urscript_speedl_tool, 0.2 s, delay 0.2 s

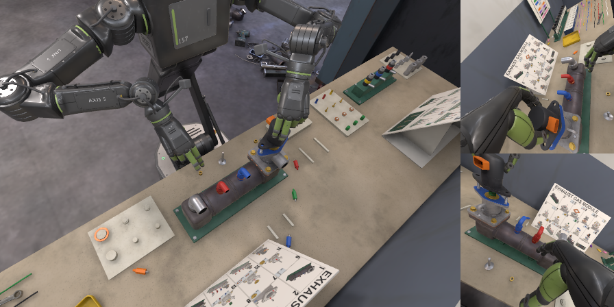R -85 652 404, 14 98 11, 59 1 -81, 96, tips 15 -9 123, 24 103 125, 6 103 125, -10 40 66, -22 39 59. L 168 538 427, 1 100 0, 15 0 99, 45, tips 15 -16 124, 24 -75 125, 7 -75 125, -10 -43 56, -22 -42 51. Base. Camera 821, 5 85 53, 100 -6 0

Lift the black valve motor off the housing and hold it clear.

speedl(in_tool([0.155, 0.029, -0.157, 0.00, 0.00, 0.00]), a=5) # right
rq_move(0) # right
set_thumb([0.000, 0.000, 0.000]) # right
set_index([0.000, 0.000, 0.000]) # right
set_middle([0.000, 0.000, 0.000]) # right
set_ring([0.000, 0.000, 0.000]) # right
set_little([0.000, 0.000, 0.000]) # right
speedl(in_tool([-0.053, 0.095, -0.089, 0.00, 0.00, 0.00]), a=5) # left
rq_move(175) # left
set_thumb([0.000, 0.000, 0.000]) # left
set_index([0.000, 0.000, 0.000]) # left
set_middle([0.000, 0.000, 0.000]) # left
set_ring([0.000, 0.000, 0.000]) # left
set_little([0.000, 0.000, 0.000]) # left
set_base([0.000, 0.000, 0.00])
